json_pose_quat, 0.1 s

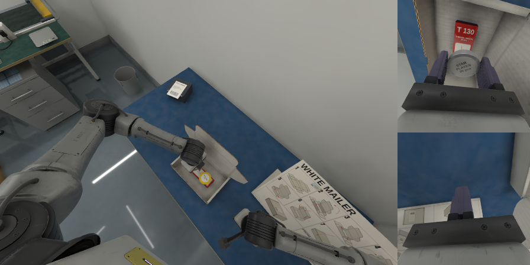R 245 -142 147, 0 0 -100, 41 91 0, 0. L 359 132 115, 1 0 -100, 97 -26 1, 55. Base. Camera 213 29 820, 37 21 -90, 48 -88 0
{"right": {"position": [0.245, -0.142, 0.147], "rotation": [0.002, -0.211, -0.978, -0.001], "gripper": 0.000}, "left": {"position": [0.359, 0.132, 0.115], "rotation": [0.002, 0.794, 0.608, 0.004], "gripper": 0.055}, "base": [0.000, 0.000, 0.000]}

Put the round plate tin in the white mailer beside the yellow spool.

{"left": {"position": [0.359, 0.132, 0.081], "gripper": 0.053}}
